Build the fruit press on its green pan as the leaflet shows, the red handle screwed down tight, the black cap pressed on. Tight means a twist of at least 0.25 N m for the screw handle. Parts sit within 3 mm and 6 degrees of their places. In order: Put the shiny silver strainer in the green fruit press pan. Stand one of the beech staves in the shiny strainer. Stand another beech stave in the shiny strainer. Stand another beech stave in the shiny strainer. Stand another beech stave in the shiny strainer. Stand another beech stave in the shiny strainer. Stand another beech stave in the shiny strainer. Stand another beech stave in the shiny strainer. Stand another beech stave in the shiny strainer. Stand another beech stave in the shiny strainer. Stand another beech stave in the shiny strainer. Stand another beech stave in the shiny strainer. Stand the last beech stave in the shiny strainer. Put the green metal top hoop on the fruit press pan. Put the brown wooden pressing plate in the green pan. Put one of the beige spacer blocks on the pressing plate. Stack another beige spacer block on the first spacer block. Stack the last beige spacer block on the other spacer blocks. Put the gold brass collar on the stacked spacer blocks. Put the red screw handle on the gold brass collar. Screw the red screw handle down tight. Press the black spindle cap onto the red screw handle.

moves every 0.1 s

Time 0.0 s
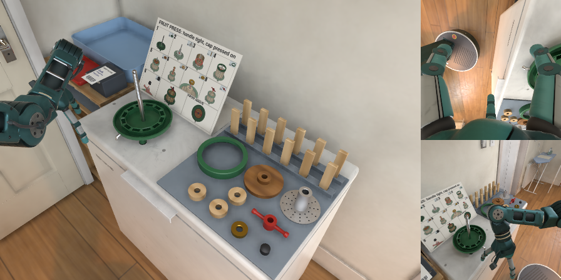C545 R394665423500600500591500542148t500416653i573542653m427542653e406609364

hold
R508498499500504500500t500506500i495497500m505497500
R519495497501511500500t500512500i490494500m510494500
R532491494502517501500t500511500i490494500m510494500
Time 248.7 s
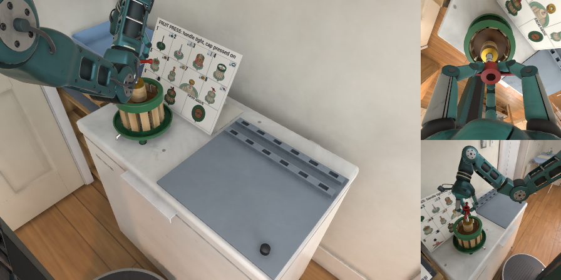C545 R443631462500600500587500450029t500478651i520511651m479512651e447606397

R497506502i485495494m516490492
R498503501i485495494m516490492
R499501500i485495494m516490492
Ri484495493m516489492
Rt499510496i484495493m516489492
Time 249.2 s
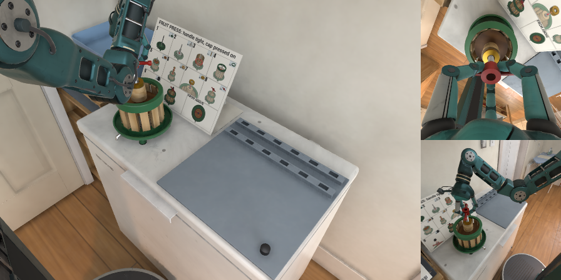C545 R442632462500600500587500451029t500478651i520511651m479512651e446606397

Rt499510496i484495493m516489491
Rt499510496i484495493m517489491
Ri484495493m517489491
Ri485495493m517489491
R499500499i485495493m517489491
Ri485495493m517489491
Rt499510496i485495494m517489491
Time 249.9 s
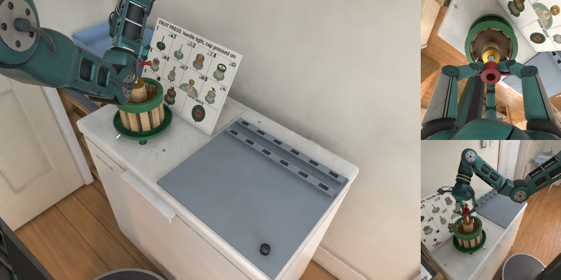C545 R442632462500600500587500451029t500478651i520511651m479512651e446606396

Rt499510496i485495494m517489491
Rt499510496i485496494m517489491
R501502500t499510496i485496494m517489491
R501507500t499510496i485496494m517489491
R500512500t499510496i485496494m517489491
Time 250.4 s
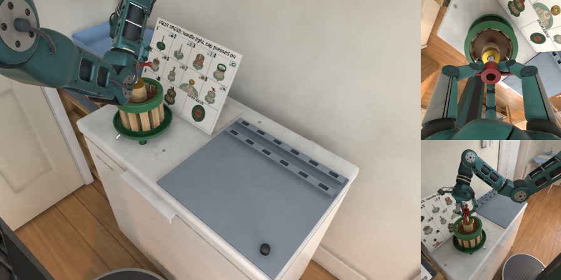C545 R442634462500600500587500451029t500478651i520511651m479512651e446607396

R500514500t499510496i485496494m517489491
R500515499t499510496i485496494m517489491
R500516499t499510496i485496494m517489491
R500514500t499510496i485496494m517489491
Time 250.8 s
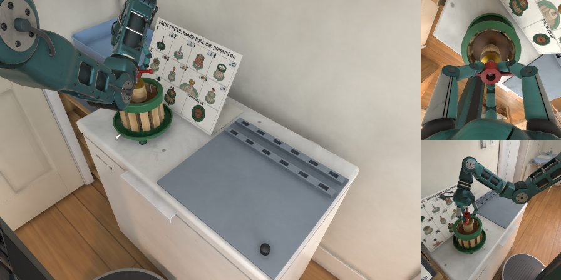C545 R442641462500600500587500451029t500478651i520511651m479512651e445609394

R500509500t499510496i485496494m517489491
Rt499510496i485496494m517489491
R500500499t499510496i485496494m517489491
Rt499510496i485496494m517489491
Rt499510496i485496494m517489491
Rt499510496i485496494m517489491
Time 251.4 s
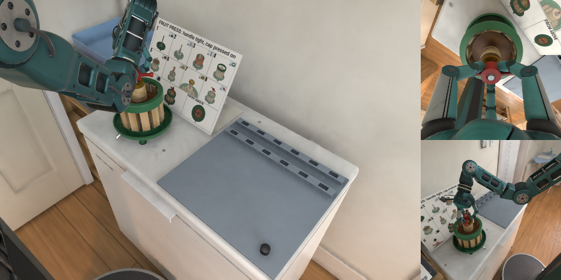C545 R442643462500600500587500451029t500478651i520511651m479512651e445609393

R500500499500506500500t499510496i485496494m517489491
R500501499500517500500t499510496i485496494m517489491
R500501499500531500500t499510496i485496494m517489491
R500501499500544500500t499510496i485496494m517489491
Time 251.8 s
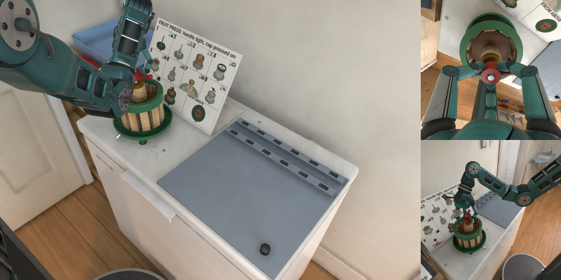C545 R442643462500600500567500426029t500478651i520511651m479512651e444612391

R500501499500547500500t499510496i485496494m517489491
R500501499500541500500t499510496i485496494m517489491
R500500499500527500500t500505498i492498497m509494496
R500498499500513499500t500499500i499500500m501500500
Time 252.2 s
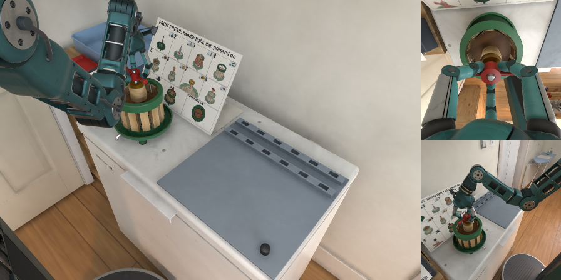C545 R442643462499600500523500403030t500477651i520512652m479512651e440615386

Ri501500500m499500500
R500498500t500499500i501501500m499501500
R501497500t500498500i502501500m499501500
R502496501t500497500i502501500m498501500
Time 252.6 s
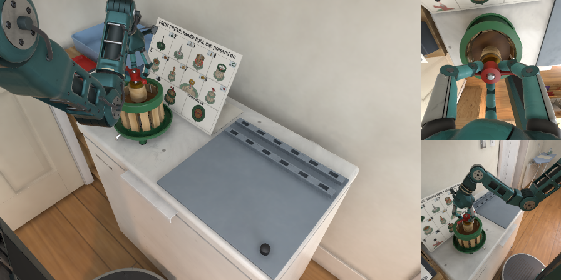C545 R443642462500600500522500402035t500475652i522513652m477514652e439615387

R503496502t500491500i509505500m492505500
R504499504t500486501i513508500m485508500
R505501505t500482501i516509501m483510500
R506500506t500481500i516510500m484509500
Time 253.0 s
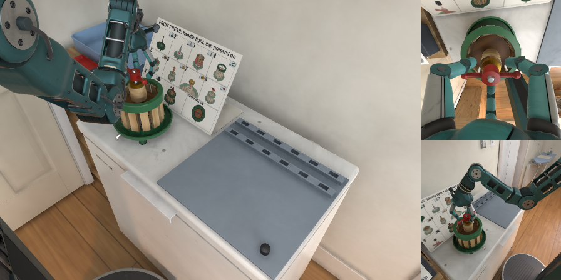C545 R444642464500600500522500402069t500458653i536521653m462522652e440614388

R508499507t500482500i516509500m485509500
R510500508t500482500i517510500m485509500
R506500510t500482500i517510500m484509500
R498500515t500484500i516509500m484509500
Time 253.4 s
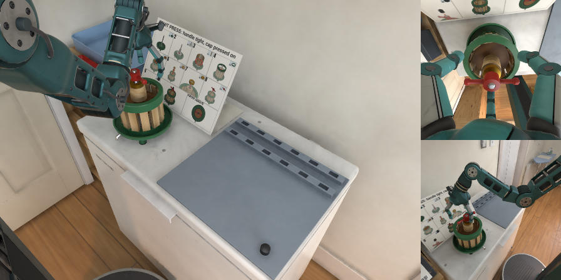C545 R447642468500600500522500402115t500434653i557533653m443533653e442612391

R494500524t500487500i512507500
R495501534t500492500
R505500538
R519500535
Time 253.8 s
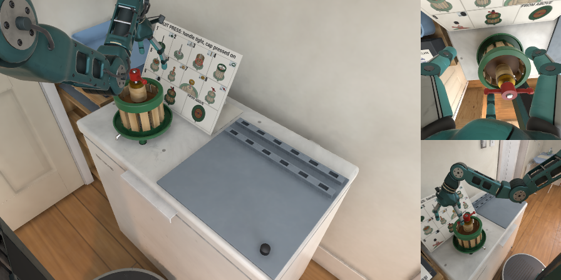C545 R447642482500600499522499402136t500424653i566538653m433538652e442603401

R533500524
R542499510
R542500493
R536500478
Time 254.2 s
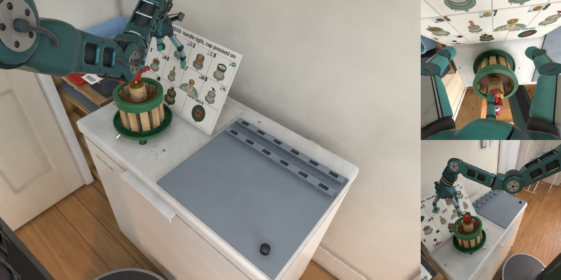C545 R463642484500600500522500402137t500424653i566538653m433539652e450596405

R524501467m502499501
R510500460
R494501459
R479501463
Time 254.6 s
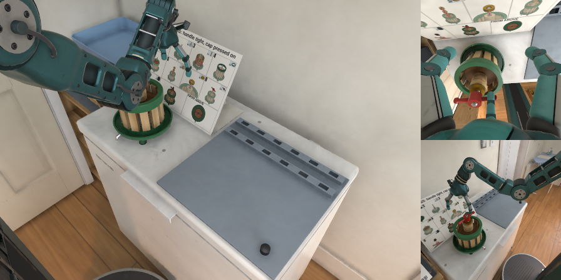C545 R466642468500600501522501402135t500424653i566538653m436537653e451608394

R468501475
R460501489m498501499
R459500506
R463500520m497502499
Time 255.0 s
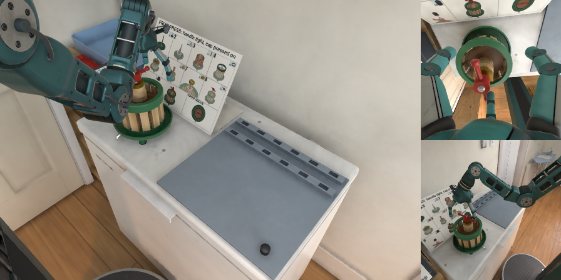C545 R450642466501600500522500402134t500424653i566538653m436537653e444613388

R473500533m496502499
R487500540m497502499
R505500541
R520500537
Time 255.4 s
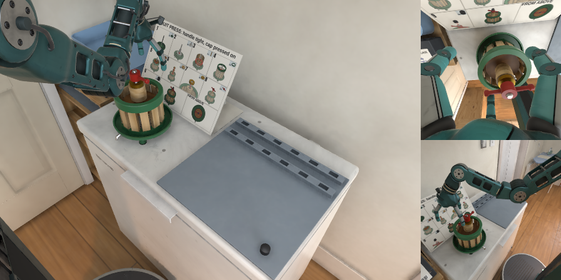C545 R447643482500600499522499402137t500424653i566538653m432539652e441604400

R533500526
R541500511
R541500496m502499501
R536500482m503498501
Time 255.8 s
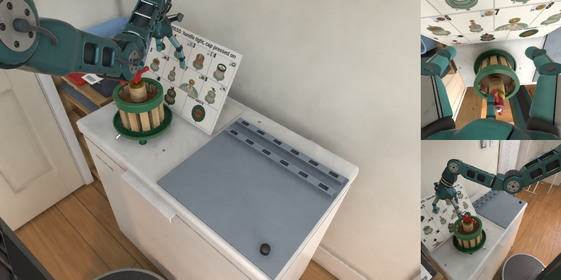C545 R462643485500600500522500402138t500424653i566538653m431540652e449596405

R526501473
R513501472m503498501
R503500476
R499500482m501499500
